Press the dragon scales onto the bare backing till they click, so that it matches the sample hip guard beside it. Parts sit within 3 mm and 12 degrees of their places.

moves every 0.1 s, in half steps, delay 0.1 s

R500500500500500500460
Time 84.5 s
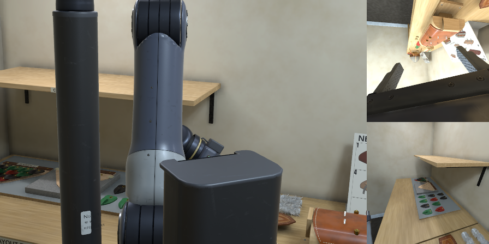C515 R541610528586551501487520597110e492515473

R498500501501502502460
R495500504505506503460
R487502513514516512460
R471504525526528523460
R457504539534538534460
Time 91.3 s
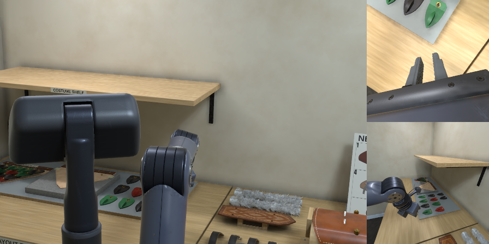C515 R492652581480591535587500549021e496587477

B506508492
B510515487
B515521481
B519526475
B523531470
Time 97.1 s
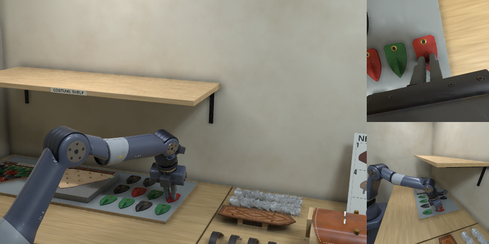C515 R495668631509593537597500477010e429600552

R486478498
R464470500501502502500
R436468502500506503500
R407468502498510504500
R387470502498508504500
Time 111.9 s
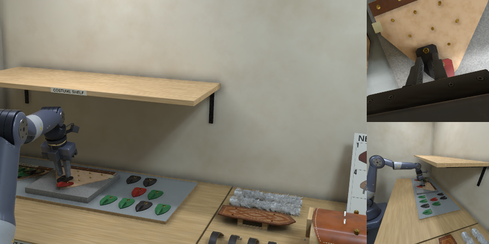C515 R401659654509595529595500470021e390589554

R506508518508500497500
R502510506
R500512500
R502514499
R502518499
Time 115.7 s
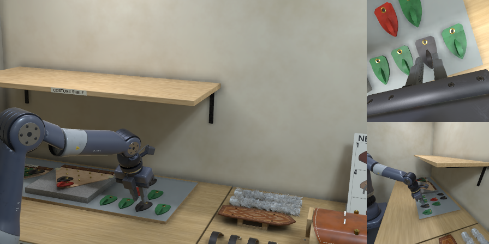C515 R471662612515592537593500462021e406584532

hold
hold
R500506500
R501516502
R501522502
R501522502
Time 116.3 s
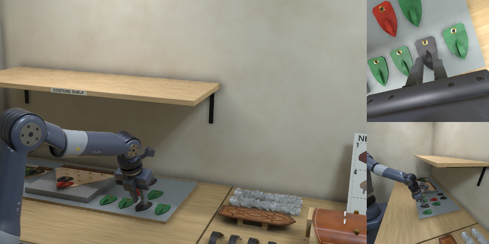C515 R471664612515592537593500462021e406584533

R500516500500502500500
R499510498
R500506497
hold
hold
R502502499498500501479
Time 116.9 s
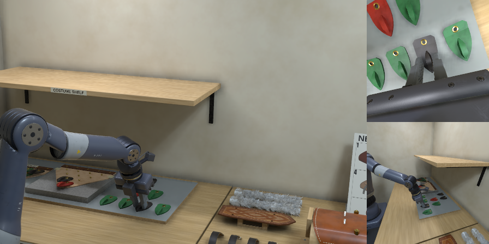C515 R471668613515592537592500461021e407584534

hold
R499502498500500500500
hold
R497498500
R497488500
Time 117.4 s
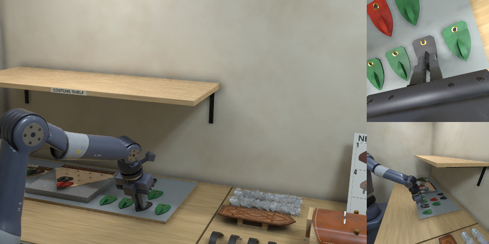C515 R471668613515592536592500461010e407584534

R487474506500498500500
R470468516499496498500
R445466531499494498500
R418468544499494498500
R401470552496492498500
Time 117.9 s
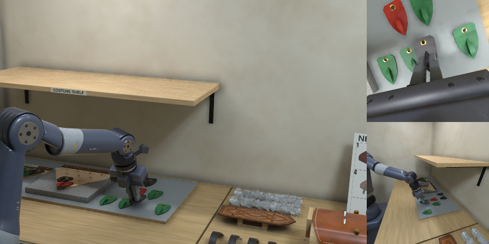C515 R464662616515592536593499464010e403583533

R394472556494492499500
R392476560494492502500
R392480560492494503500
R391488558489496506500
R394494556486498508500
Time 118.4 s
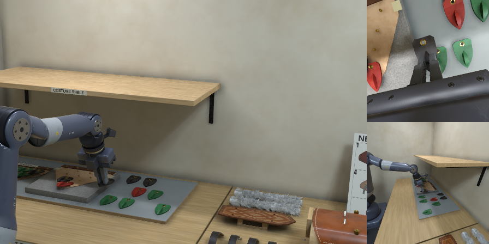C515 R435655632513594531595497470010e396583537

R406500551486500508500
R422506543487502510500
R448508528491502507500
R474508513
R490506503
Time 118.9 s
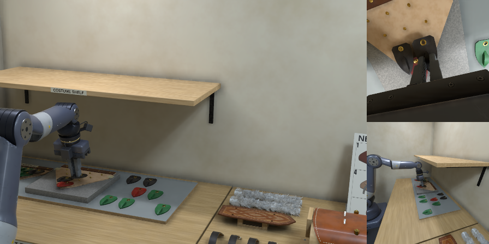C515 R412655644507598519595499470010e393588550

hold
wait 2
R502498499
hold
R503498498
hold
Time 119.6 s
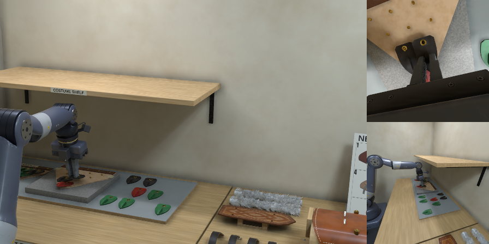C515 R410656645506598519595500470010e393588551

hold
R502498499
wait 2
R500502497
R500506497
R500508497
R500510497
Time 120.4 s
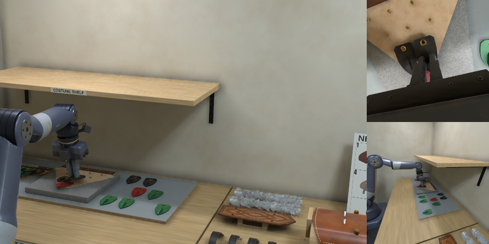C515 R411657645506598519595500470010e393588551

R499508498
R499506498
R500506497
R502506499
hold
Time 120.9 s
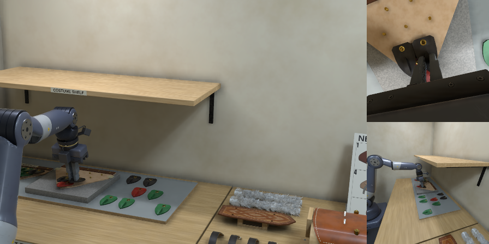C515 R411659644506598519595500470010e393588551

hold
hold
R502500499500502500511
hold
hold
hold
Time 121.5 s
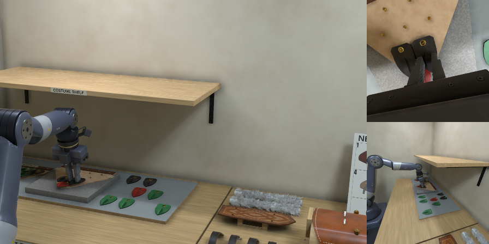C515 R411660645506598519595500469021e393588551

R501496504503500500500
R504492512507500499500
R509492524510500497500
R513496536516498495500
R511502537516498495500
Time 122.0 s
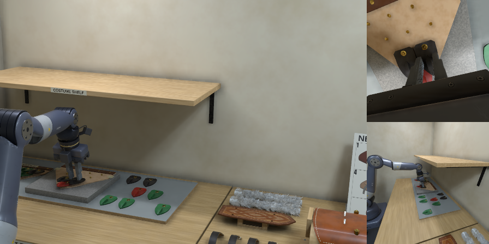C515 R412659648507597523595500469021e393588551

R509504528513500494500
R506508518
R503512508504500499500
R503514500
R500516497
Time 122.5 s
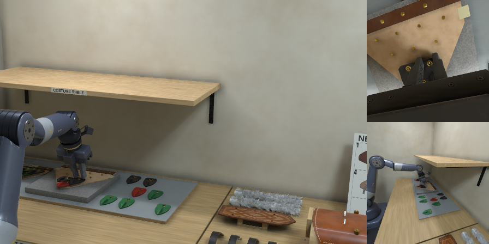C515 R414661655510594533595500470021e394589553

R500524497
R500532497
R500534497
hold
hold
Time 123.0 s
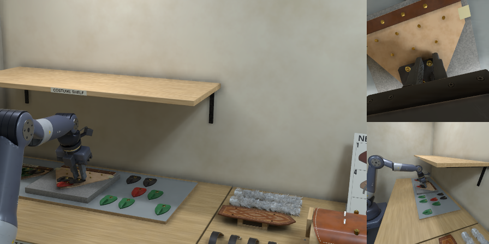C515 R414661655511593536595500470021e393589553

R500540497
R500544497
hold
hold
R500516497
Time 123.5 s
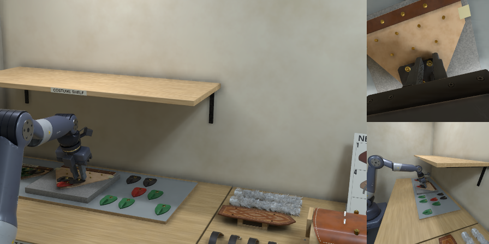C515 R414661654511593536595500470021e393589553

R500492497
R502478496
R505470493
R515472480
R530474461500502500500
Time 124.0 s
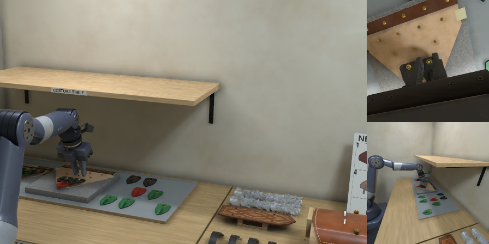C515 R415657654510594533595500470021e394589552

R552484434499504498500
R568496416499506498500
R577506407498508501500
R577514404498510501500
R565522418500510500500
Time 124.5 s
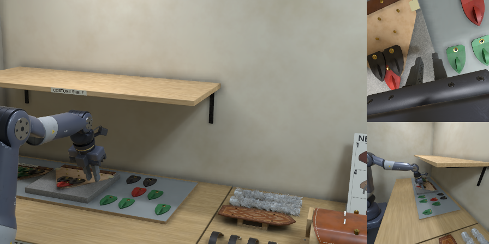C515 R431656633512594532594500465021e395584539

R549526436500508500500
R530524461
R513520484
R503512495
R502504499500502500500
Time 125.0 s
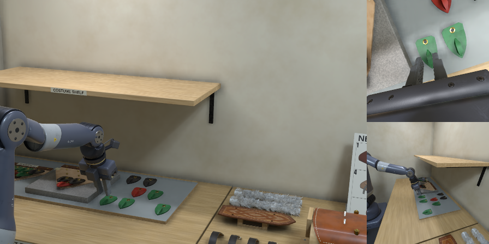C515 R441662622513594532592500461021e396582531

hold
hold
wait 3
R497500500
hold
R500500500
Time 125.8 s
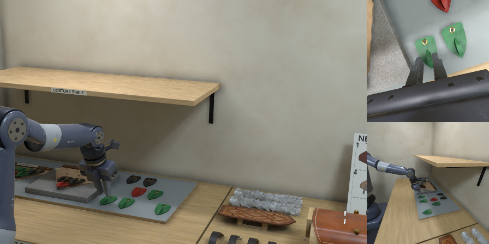C515 R441662622514594532592500460021e396582531

hold
hold
R502508499
R502516499
R502522499
R502522499
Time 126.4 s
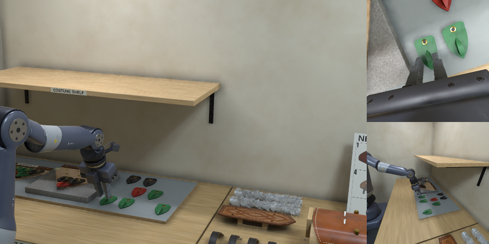C515 R441665622514594532592500460021e396582532

R500518500
R500512500
R500506500
hold
hold
R502504499500500500479
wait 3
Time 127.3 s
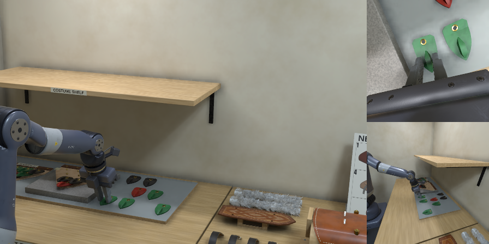C515 R441668622514594532592500460021e397582533

hold
hold
R497504500498500501500
hold
R497496500
